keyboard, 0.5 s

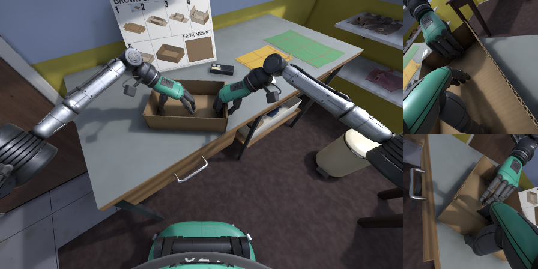R 87 417 378, -6 100 1, -100 -6 5, 3, tips 15 40 122, 20 58 124, 4 59 124, -12 59 120, -28 59 109. L -96 421 399, 3 100 1, -100 3 3, 96, tips 15 9 122, 21 -106 124, 4 -106 126, -13 -107 121, -28 -104 102. Base. Head 0 44. Camera 1217, 0 83 56, 100 0 0

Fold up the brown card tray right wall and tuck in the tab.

R> d1 f7 x3 thumb 0 0 1 ring 0 -1 -1 little 0 -1 0 L> thumb 1 1 -1 middle 1 0 0
